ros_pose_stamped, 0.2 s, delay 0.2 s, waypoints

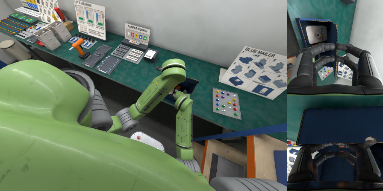R 537 -58 79, 71 3 -71, -4 100 0, 0, tips 18 -8 131, 18 6 131, -18 6 132, -18 -7 131. L 512 51 277, 68 3 -73, 73 2 68, 0, tips 18 8 131, 18 -8 130, -18 -7 131, -18 7 131. Base. Camera 89 30 720, 42 22 -88, 46 -89 0
right_pose: {position: {x: 0.5365, y: -0.0579, z: 0.0790}, orientation: {x: -0.020, y: 0.923, z: 0.008, w: 0.384}}
right_gripper: {position: 0.0000}
right_thumb: {thumb_x: 0.0180, thumb_y: -0.0081, thumb_z: 0.1308}
right_index: {index_x: 0.0184, index_y: 0.0058, index_z: 0.1312}
right_middle: {middle_x: -0.0184, middle_y: 0.0064, middle_z: 0.1316}
right_ring: {ring_x: -0.0184, ring_y: -0.0069, ring_z: 0.1315}
left_pose: {position: {x: 0.5121, y: 0.0515, z: 0.2772}, orientation: {x: 0.645, y: 0.670, z: 0.267, w: 0.253}}
left_gripper: {position: 0.0002}
left_thumb: {thumb_x: 0.0181, thumb_y: 0.0083, thumb_z: 0.1306}
left_index: {index_x: 0.0184, index_y: -0.0079, index_z: 0.1302}
left_middle: {middle_x: -0.0184, middle_y: -0.0070, middle_z: 0.1309}
left_ring: {ring_x: -0.0184, ring_y: 0.0065, ring_z: 0.1310}
base: {forward: 0.0000, left: 0.0000, turn_left: 0.000}

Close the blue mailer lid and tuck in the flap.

right_pose: {position: {x: 0.5365, y: -0.0579, z: 0.0790}, orientation: {x: -0.021, y: 0.924, z: 0.008, w: 0.382}}
right_thumb: {thumb_x: 0.0180, thumb_y: -0.0048, thumb_z: 0.1293}
right_index: {index_x: 0.0184, index_y: 0.0017, index_z: 0.1284}
right_middle: {middle_x: -0.0184, middle_y: 0.0003, middle_z: 0.1289}
right_ring: {ring_x: -0.0184, ring_y: -0.0006, ring_z: 0.1287}
left_pose: {position: {x: 0.5166, y: 0.0515, z: 0.2732}, orientation: {x: 0.645, y: 0.670, z: 0.267, w: 0.253}}
left_gripper: {position: 0.0000}
left_thumb: {thumb_x: 0.0181, thumb_y: 0.0049, thumb_z: 0.1290}
left_index: {index_x: 0.0184, index_y: -0.0037, index_z: 0.1283}
left_middle: {middle_x: -0.0184, middle_y: -0.0016, middle_z: 0.1284}
left_ring: {ring_x: -0.0184, ring_y: 0.0005, ring_z: 0.1284}
base: {forward: -0.0003, left: -0.0001, turn_left: 0.000}
